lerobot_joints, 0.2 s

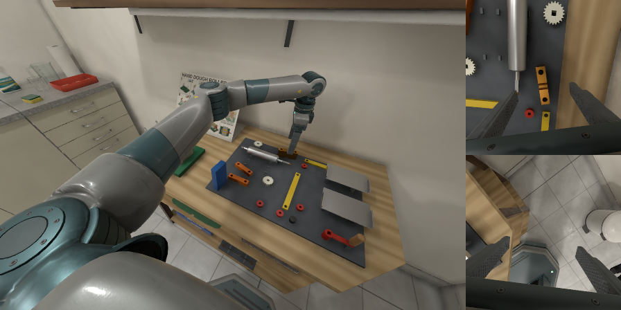R joints 73 80 -50 128 -78 110 -88, 405 -446 184, 0 0 -100, -69 -72 0, 128. L joints 89 15 -85 68 -92 94 155, 725 72 92, -1 0 -100, 98 21 -1, 100. Torso joints 618. Base. Head 29 44. Camera 127 38 546, 63 35 -70, 49 -87 0
{"right_j1.pos": 72.9, "right_j2.pos": 80.5, "right_j3.pos": -50.2, "right_j4.pos": 127.5, "right_j5.pos": -77.8, "right_j6.pos": 109.7, "right_j7.pos": -87.9, "right_grip.pos": 100, "left_j1.pos": 89.5, "left_j2.pos": 15.2, "left_j3.pos": -85.4, "left_j4.pos": 67.8, "left_j5.pos": -92.1, "left_j6.pos": 94.0, "left_j7.pos": 154.6, "left_grip.pos": 78, "t1.pos": 617.6, "forward.pos": 0.0, "left.pos": 0.0, "turn_left.pos": 0.0, "pan.pos": 29.0, "tilt.pos": 44.1}

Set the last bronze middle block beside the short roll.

{"right_j1.pos": 72.9, "right_j2.pos": 80.5, "right_j3.pos": -50.2, "right_j4.pos": 127.5, "right_j5.pos": -77.8, "right_j6.pos": 109.7, "right_j7.pos": -88.0, "right_grip.pos": 100, "left_j1.pos": 89.5, "left_j2.pos": 15.2, "left_j3.pos": -85.4, "left_j4.pos": 67.7, "left_j5.pos": -92.1, "left_j6.pos": 94.0, "left_j7.pos": 155.0, "left_grip.pos": 47, "t1.pos": 617.6, "forward.pos": -0.1, "left.pos": 0.1, "turn_left.pos": 0.0, "pan.pos": 29.0, "tilt.pos": 44.1}
